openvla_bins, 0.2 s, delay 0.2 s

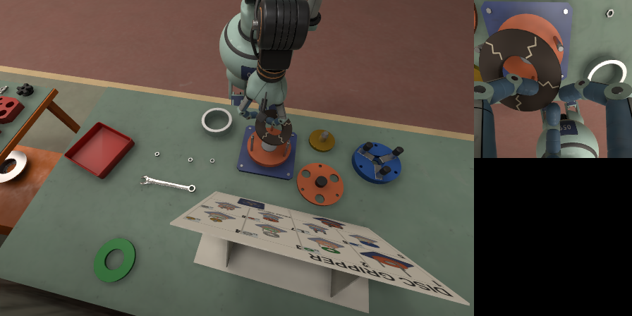R 63 -114 595, -4 42 91, -74 -62 25, 24, tips 0 -28 135, 14 8 130, -13 8 130. Base. Camera 614, -2 -48 -88

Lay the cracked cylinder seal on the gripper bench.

128 128 128 128 128 128 17 128 128 127 129 128 129 127 128 129 128 128 128
